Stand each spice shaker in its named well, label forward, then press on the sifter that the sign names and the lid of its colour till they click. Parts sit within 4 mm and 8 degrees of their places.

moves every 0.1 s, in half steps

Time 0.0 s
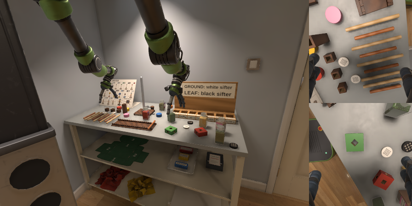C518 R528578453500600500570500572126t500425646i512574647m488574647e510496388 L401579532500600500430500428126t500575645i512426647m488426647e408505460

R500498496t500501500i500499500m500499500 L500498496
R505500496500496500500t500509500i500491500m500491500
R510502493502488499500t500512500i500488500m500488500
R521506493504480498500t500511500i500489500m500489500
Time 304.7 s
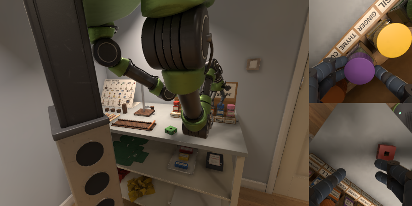C518 R589575448500600500408500460047t500467646i512531647m488532647e538570380 L586591505500600500473500596040t500528645i512471647m488471647e513550451

L499474498
hold
hold
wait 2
L497508497
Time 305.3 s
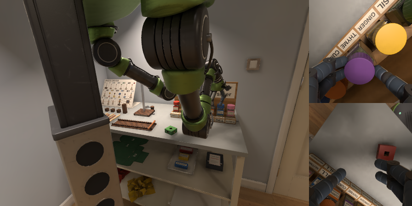C518 R589575448500600500408500460047t500467646i512531647m488532647e538570380 L586588505500600500473500596040t500528645i512471647m488471647e513550451

L496518495t500496499i500504499m500504499
L496520495t500499500i500501500m500501500
Lt500501500i500499500m500499500
Lt500502500i500498500m500498500
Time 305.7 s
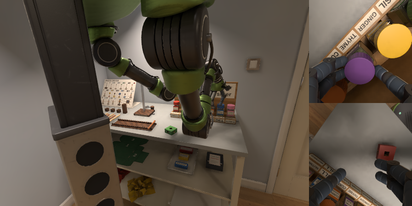C518 R589575448500600500408500460047t500467646i512531647m488532647e538570380 L585591504500600500473500596042t500530646i512471647m488471647e513551451

L499496498t500503500i500496500m500496500
L499476498t500504500i500495500m500495500
L495454498501500497500t500505500m500495500
L485440500503500497500
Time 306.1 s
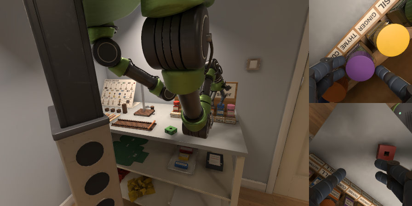C518 R589575448500600500408500460047t500467646i512531647m488532647e538570380 L586589504501600500473500596050t500534646i512467647m488466647e513550451

L469442503504500494500
L448446506507500490500
L429446507511500484500
L410438505513498479500
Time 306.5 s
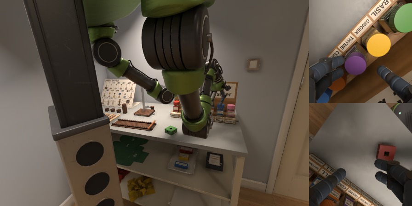C518 R589575448500600500408500460047t500467646i512531647m488532647e538570380 L579579505506600503473498596053t500536646i512466647m488465647e508556451

L399432494515498476500
L400424472516500473500
L410422446516500473500
L428424421516500473500
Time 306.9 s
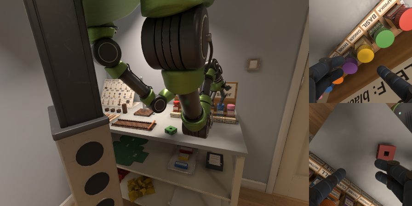C518 R589575448500600500408500460047t500467646i512531647m488532647e538570380 L565569504519597511472494596053t500536646i512466647m488465647e497567447

L444432404515500476500
L462452414513500481500
L477472434508500488500
L488494459504500494500
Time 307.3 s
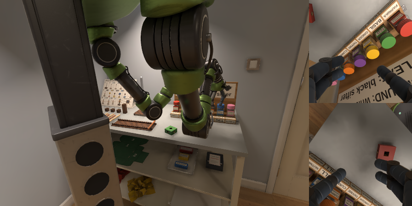C518 R589575448500600500408500460047t500467646i512531647m488532647e538570380 L556558489533592520471490595054t500536646i512466647m488465647e491574439

L494508476503500497500
L496514486501500497500
L496512491
L498506495
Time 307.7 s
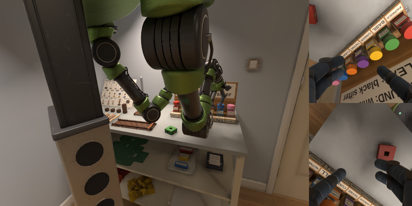C518 R589575448500600500408500460047t500467646i512531647m488532647e538570380 L555560486535591521470489595054t500536646i512466647m488465647e488576437

L498502496
hold
hold
hold
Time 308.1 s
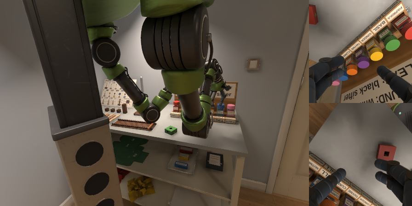C518 R589575448500600500408500460047t500467646i512531647m488532647e538570380 L555560486535591521470489595054t500536646i512466647m488465647e488576436

hold
hold
hold
hold
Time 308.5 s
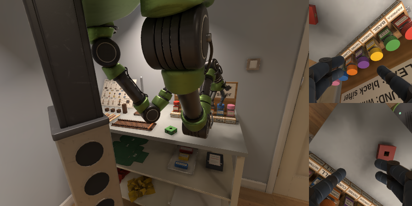C518 R589575448500600500408500460047t500467646i512531647m488532647e538570380 L555560486535591521470489595054t500536646i512466647m488465647e488576436

done
